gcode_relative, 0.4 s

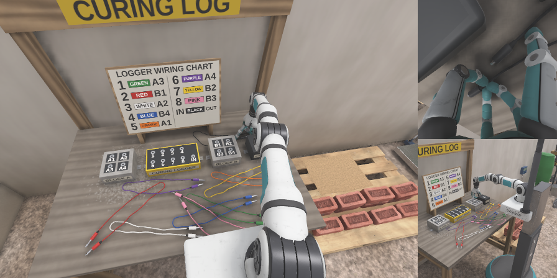R 765 -214 5, 0 1 -100, 100 1 0, 2, tips 0 -11 133, 97 -32 141, 4 3 134, -7 9 133, -101 -33 139. Base. Camera 20 172 897, 63 -11 -76, -18 -98 0

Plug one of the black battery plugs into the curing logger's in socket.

G91 G1 X0.0 Y0.0 Z0.0 A0.0 B0.0 C0.0 S22.8
M100 (thumb) 0.0 -9.3 2.0
M100 (index) 10.8 -3.1 -7.8
M100 (middle) 8.7 12.6 -0.1
M100 (ring) -6.0 8.1 1.0
M100 (little) -10.3 -3.1 -8.1
